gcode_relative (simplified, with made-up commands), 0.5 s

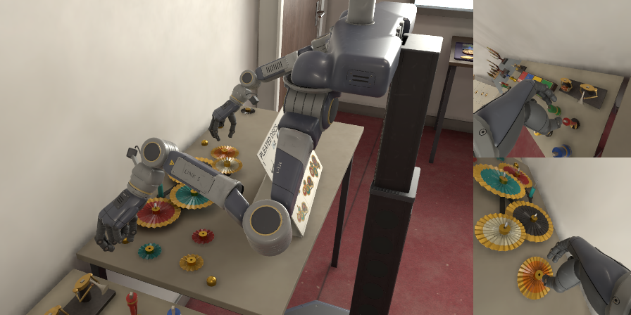R 538 -306 885, 0 1 -100, 71 70 1, 35, tips 15 22 124, 24 72 126, 6 71 125, -10 40 66, -21 39 59. L 443 480 1004, 0 0 -100, -54 -84 -1, 34, tips 15 -22 125, 24 -71 125, 7 -71 125, -10 -40 66, -21 -39 60. Base. Camera -151 1166 1735, 34 -79 -50, -92 -40 0

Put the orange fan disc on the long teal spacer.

T1 G91 G1 X0.9 Y-8.6 Z-5.5 A0.1 B0.1 C-1.7 S35.0
T2 G91 G1 X0.0 Y0.0 Z0.0 A0.0 B0.0 C0.0 S34.0
